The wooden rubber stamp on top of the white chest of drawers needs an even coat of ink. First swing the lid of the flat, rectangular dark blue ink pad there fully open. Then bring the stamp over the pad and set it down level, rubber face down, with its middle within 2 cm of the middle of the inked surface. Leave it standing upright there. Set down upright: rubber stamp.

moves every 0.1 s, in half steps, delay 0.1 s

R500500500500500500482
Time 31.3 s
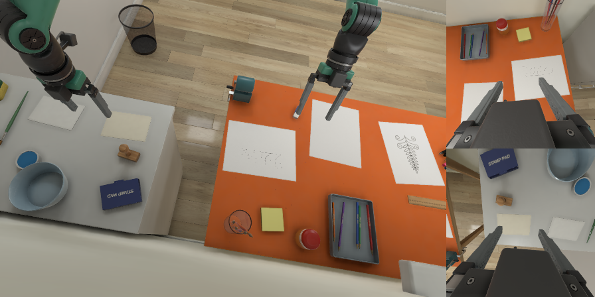C567 R427639328500600500401500515080e453534361 L583638335493588452401500515080e596564421

R498508489495502504500 L500492500497500501500
R496522473486506510500 L500480500494500501500
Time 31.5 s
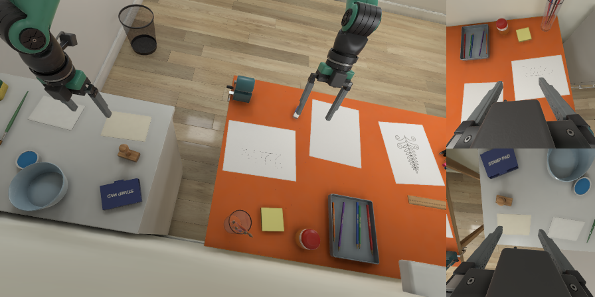C567 R426639328500600500401500515065e454534362 L583638335493588452401500515080e596563421

R496532459477510516500e546574539 L501456498490500501500
R498534451471512519500e558590554 L501428496484500502500
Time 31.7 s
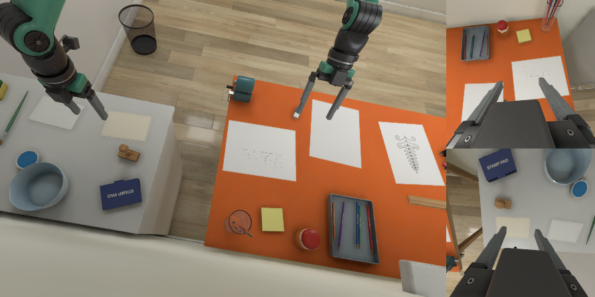C567 R426642325496600494402497518062e456539364 L583635335492586450401500515080e596563423

R503524452465512520500e567596565 L499400494476500504500
R507512457464512519500 L499378494471500505500
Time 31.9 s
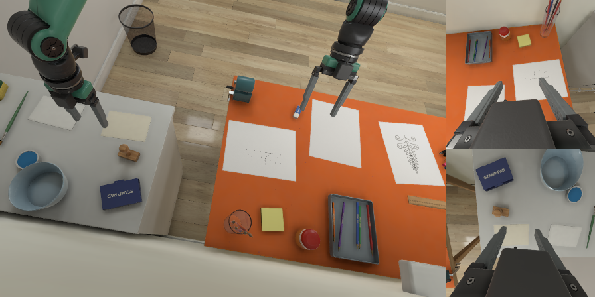C567 R426644321490598486403493522062e462547369 L583628334492583445401500515080e597561426

R511498464462512518500 L499372494470500506500
R519488472462510518500 L499376494471500505500
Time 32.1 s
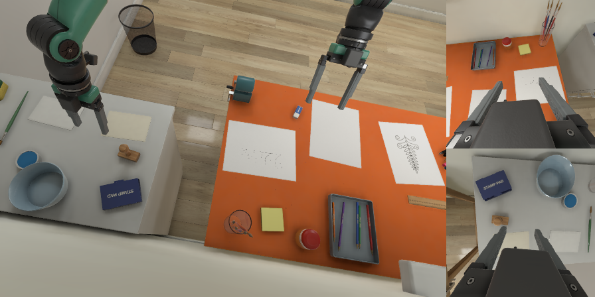C567 R427645318484596476404490526062e467553374 L583617334491578438401500515080e598559431

R524474478462510518500 L499400494476500504500
R529462485461510515500 L499426497482500502500
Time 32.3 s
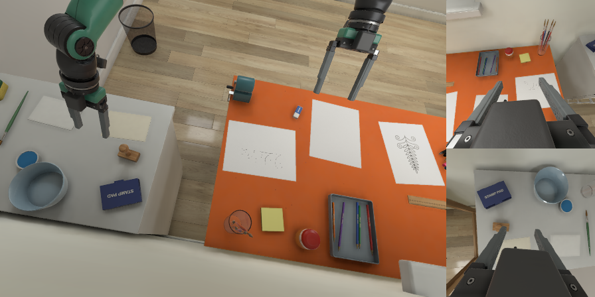C567 R429643316478592466405488530062e473559381 L582607334490573433401500515080e598556435

R532448492461510513500 L499456497
R535436497459510511500 L499478497494500501500
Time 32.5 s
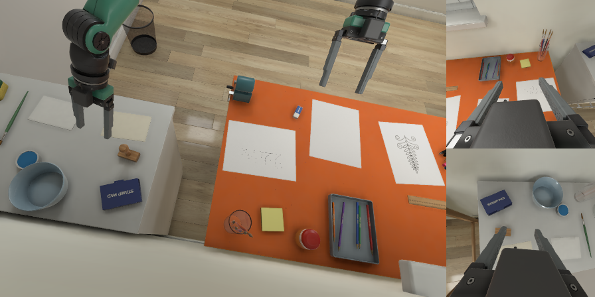C567 R431640315474588459407488533062e476561385 L582603333490571430401500515080e599556436

R540422505459508511500
R543410511458508509500
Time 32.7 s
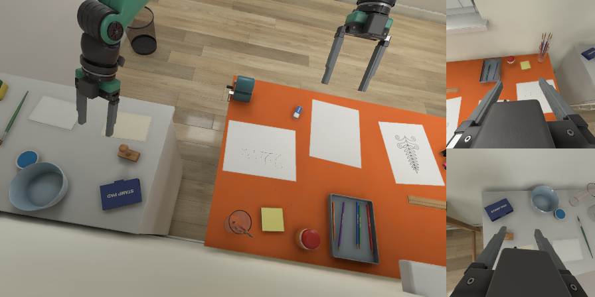C567 R435633315469580448408490538062e484566396 L582602333489570429401500515080e599555437

R546400518458506509500
R547392523460506507500
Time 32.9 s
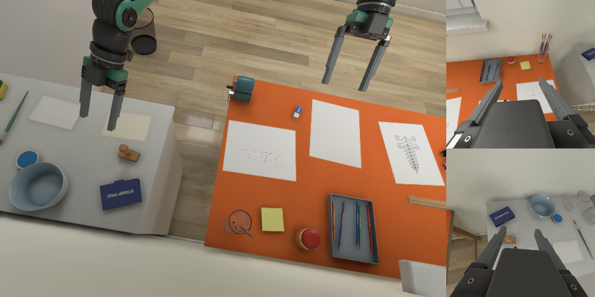C567 R437627316467574442409491541062e487567401 L582602333489570429401500515080e599555437

R546392525462504506500
R540398526466504504500
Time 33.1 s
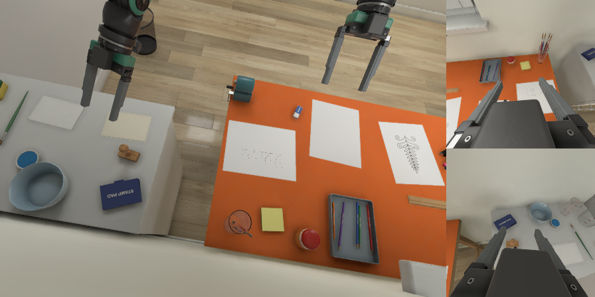C567 R442618318464567434410494543062e492568409 L582602333489570429401500515080e599555437

R531418522473502501500
R521440516480502501500
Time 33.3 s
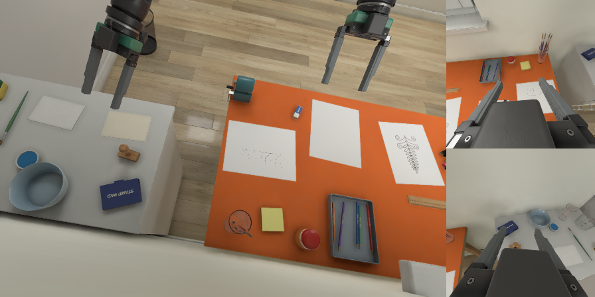C567 R446608321463558428411498545062e498567419 L582602333489570429401500515080e599555437

R512464508
R506482502494500501500
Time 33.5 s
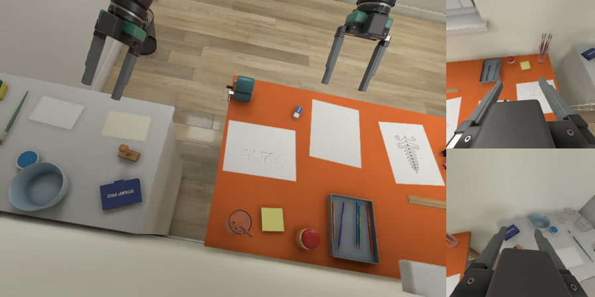C567 R447605322462556426411500545062e499567421 L582602333489570429401500515080e599555437

hold
R500500500
